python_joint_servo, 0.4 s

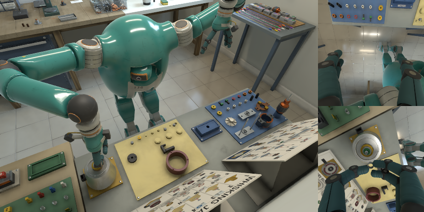R joints 116 89 -81 107 -76 89 62, 485 -319 135, 0 0 -100, -94 33 0, 5, tips 0 -13 129, 12 11 130, -12 7 129. L joints 110 116 -39 135 -43 108 -32, 259 314 274, 0 0 -100, 0 -100 0, 126, tips 0 75 145, 12 -74 147, -12 -74 147. Torso joints 390. Base. Camera 849 -295 709, -61 32 -72, 46 89 1
right.servo_j([2.017, 1.557, -1.414, 1.867, -1.318, 1.552, 1.090])
right.gripper.move(0.005)
right.move_thumb(0.000, -0.013, 0.129)
right.move_index(0.012, 0.011, 0.130)
right.move_middle(-0.012, 0.007, 0.129)
left.servo_j([1.924, 2.024, -0.673, 2.352, -0.745, 1.883, -0.551])
left.gripper.move(0.126)
left.move_thumb(0.000, 0.075, 0.145)
left.move_index(0.012, -0.074, 0.147)
left.move_middle(-0.012, -0.074, 0.147)
torso.move(0.390)
base.move(0.000, 0.000, 0.000)

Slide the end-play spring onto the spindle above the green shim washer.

right.servo_j([2.007, 1.590, -1.410, 1.851, -1.318, 1.562, 1.042])
right.gripper.move(0.001)
right.move_thumb(0.000, -0.011, 0.128)
right.move_index(0.012, 0.009, 0.129)
right.move_middle(-0.012, 0.006, 0.129)
left.servo_j([1.925, 2.024, -0.672, 2.353, -0.745, 1.884, -0.550])
